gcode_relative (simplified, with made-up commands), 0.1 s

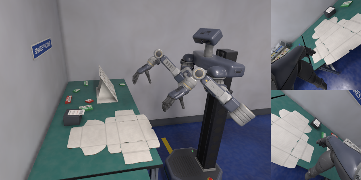R 513 -2 1108, 0 0 -100, 100 0 0, 96, tips 15 -12 123, 21 106 124, 4 106 125, -13 107 122, -28 104 102. L 389 342 1069, 0 0 -100, -100 0 0, 96, tips 15 12 123, 21 -106 124, 4 -106 125, -13 -107 122, -28 -104 102. Base. Camera 743 1226 1552, -13 -92 -38, -99 14 1

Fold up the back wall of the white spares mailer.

M100 (base) 5.6 26.8 -1.1
